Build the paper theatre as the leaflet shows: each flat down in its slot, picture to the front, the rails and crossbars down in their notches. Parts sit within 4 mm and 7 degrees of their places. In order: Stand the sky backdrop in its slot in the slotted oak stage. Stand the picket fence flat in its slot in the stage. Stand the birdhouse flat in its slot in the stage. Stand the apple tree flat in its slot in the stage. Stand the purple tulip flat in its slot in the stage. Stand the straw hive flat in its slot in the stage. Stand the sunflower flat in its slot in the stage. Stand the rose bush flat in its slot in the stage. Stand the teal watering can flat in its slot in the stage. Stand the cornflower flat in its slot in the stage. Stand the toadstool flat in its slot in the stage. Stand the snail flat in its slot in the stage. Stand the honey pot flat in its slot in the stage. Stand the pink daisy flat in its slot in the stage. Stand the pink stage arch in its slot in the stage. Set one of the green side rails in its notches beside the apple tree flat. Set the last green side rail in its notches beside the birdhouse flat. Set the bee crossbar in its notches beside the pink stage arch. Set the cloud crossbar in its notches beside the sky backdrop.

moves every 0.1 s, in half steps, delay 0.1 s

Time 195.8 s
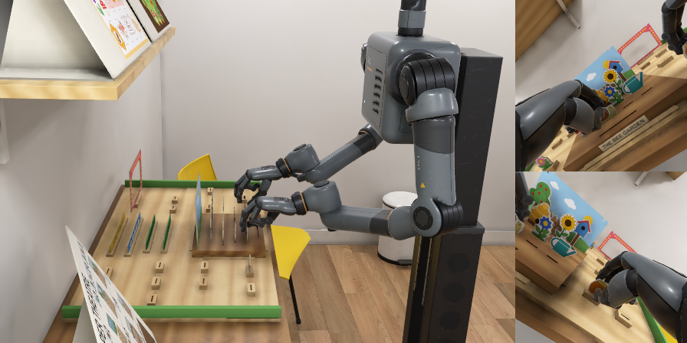C519 R494667673459591496409459491018t517536624i526570625m506571625r488533567e610611723 L500667621446584497584554502000t521442613i526430625m506432628r488467568e602626554

Lt496521509i501494499m500494499
Lt498508504i500499500m500499499
Lt500499500i500502500m500500498
Lt501494499m500501499
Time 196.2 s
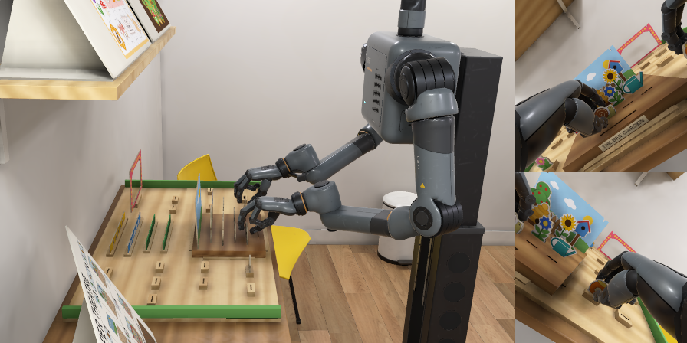C519 R494667673459591496409459491018t517536624i526570625m506571625r488533567e610611723 L500667621446584497584554502016t518459622i526424625m506427627r488467568e602626554

Lt502492497i500502500
Lt500498500m500500499
Lt499503501
Lm500499499
Lt499503501
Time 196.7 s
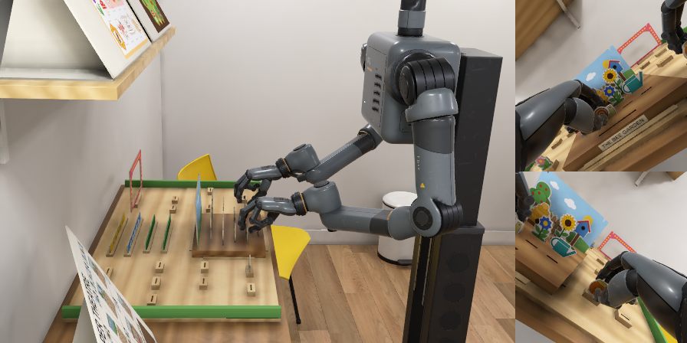C519 R494667673459591496409459491018t517536624i526570625m506571625r488533567e610611723 L500668621446584497584554502011t518455621i526427625m506428625r488467568e602626554

Rt502512497i499494500m500493500
Rt505525489i499490498m500494501
Ri499489497m500494501 Lt500501500
Rt505520488i499489497m500493500
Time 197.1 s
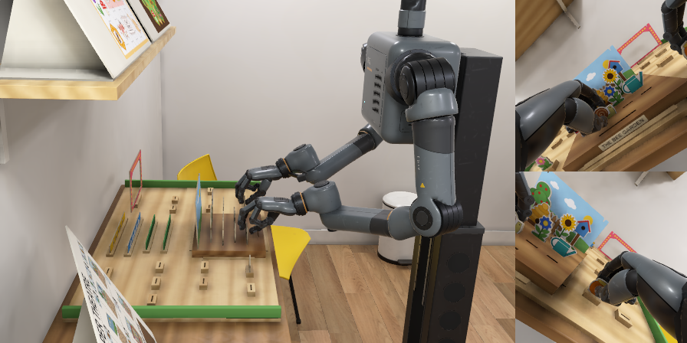C519 R495667673459591496409459491000t519548620i525564624m506566626r488533567e610611723 L500668621446584497584554502014t517457622i526427625m506427625r488467568e602626554

Rt506524484i499489497m500492499
Rt506524483i499489496m500492498
Rt505523483m500491497
Rt504522484
Ri499488496
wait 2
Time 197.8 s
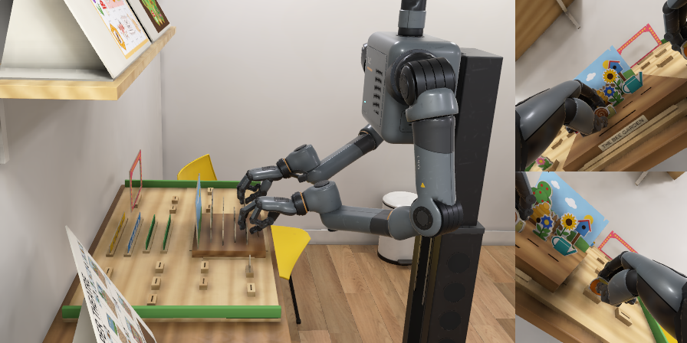C519 R495667673459591496409459491000t520552617i525564624m506563627r488533567e610610723 L500668621446584497584554502014t517458622i526427625m506427625r488467568e602626554

R496494499499500507500 L499478499501500499500
R499490499499500513500 L499454496501500496500
R501472499 L501438476500500494500
R501450493499500504500 L503436452500502494500e521490467
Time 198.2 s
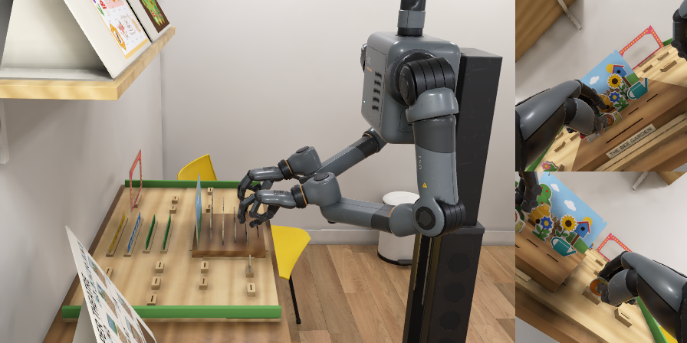C519 R495666673455589495412454491000t520553617i525565624m506563627r488533567e614612720 L500661620448585498585552503014t517458622i526427625m506427625r488467568e604626554

R504444470500500503500 L504450428501502493500e524482448
R509446443499500504500 L504472408501500493500e528474438
R513460419500500506500 L506492401501500493500e531464432
R516480405500500506500 L507508400501502493500e527460434
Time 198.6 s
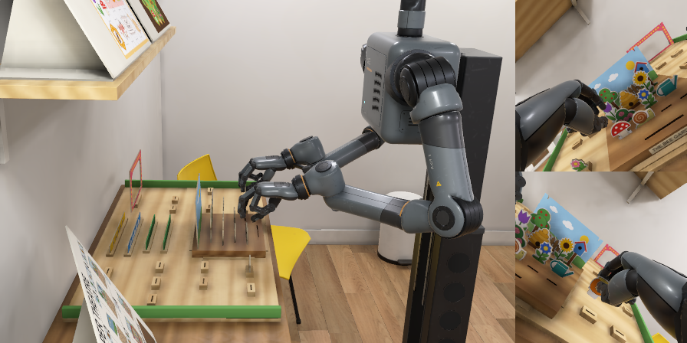C519 R496654665452588494413452491000t520554616i525566624m506563627r488533567e613611722 L501652603452588499588548502014t517458622i526427625m506427625r488467568e610622544

R517500401500500506500 L506518404500502492500e523460438
R517514407499500504500 L504524411499500493500e520460446
R514518421499500504500 L500522424500500494500e514464458
R513520434 L500518435500500494500e511470466
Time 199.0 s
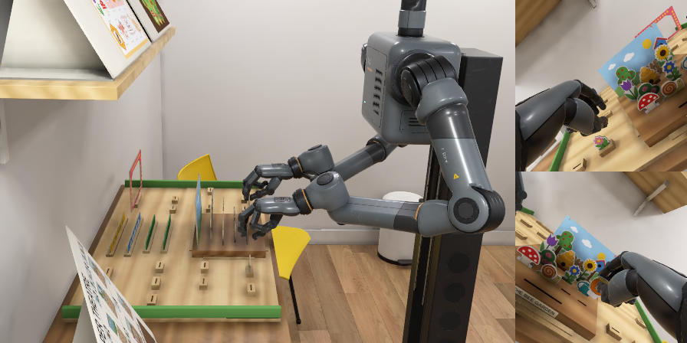C519 R500655644449586495415448492000t520554616i525566624m506563627r488533567e613618710 L502656583457590500590543501014t517458622i526427625m506427625r488467568e615613530

R510516451 L500512452e507480476
R507508467 L501508467
R504504484 L500504483
R501502496
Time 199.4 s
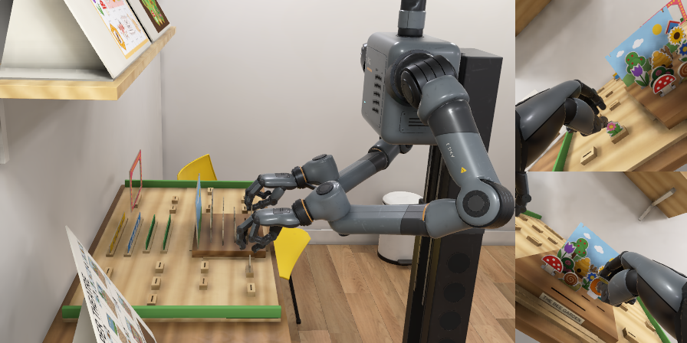C519 R501657635448585495415448492000t520554616i525566624m506563627r488533567e612621702 L502659574459591500591541501014t517458622i526427625m506427625r488467568e617608524

hold
hold
R499500501 L500502500
R496502501500498500500 L501504501501500499500
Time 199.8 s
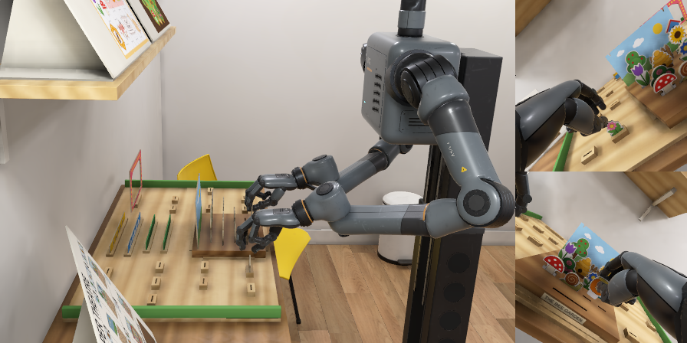C519 R501658635448585494415448492000t520554616i525566624m506563627r488533567e612622701 L502659574459591500591541501014t517458622i526427625m506427625r488467568e617608524

R493506501 L501508501
R493508501501498499500 L501508501499500499500
R493508501503498497500 L501510501
R493508501501496499500 L501510501
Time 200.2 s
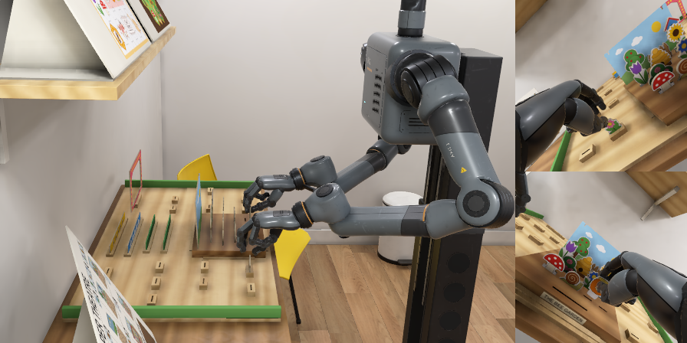C519 R500659635449586494415448490000t520554616i525566624m506563627r488533567e611622702 L502661574460592500592540501014t517458622i526427625m506427625r488467568e617608525

R493508501500496497500 L503510500
R493508501 L503510500
R493508499 L501508501
R493508499 L500508500
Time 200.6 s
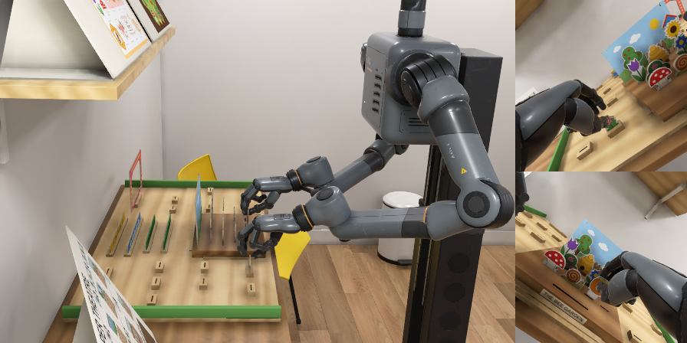C519 R499661635450586494414450488000t520554616i525566624m506563627r488533567e609622702 L503663574460592500592540501014t517458622i526427625m506427625r488467568e617609526

R494508500 L500510500
R497508500 L500510500
R497506500 L500510500
R497504500 L500510500
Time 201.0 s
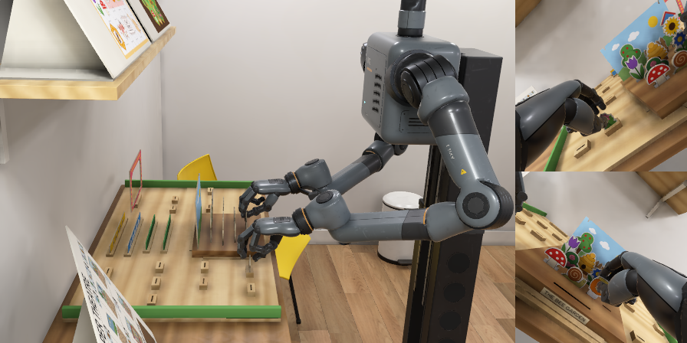C519 R497663635450586494414450488000t520554616i525566624m506563627r488533567e608623702 L503665574460592500592540501014t517458622i526427625m506427625r488467568e617610527

R497504500 L500510500
R497506500 L500510500
R500508500 L500510500
R500508500
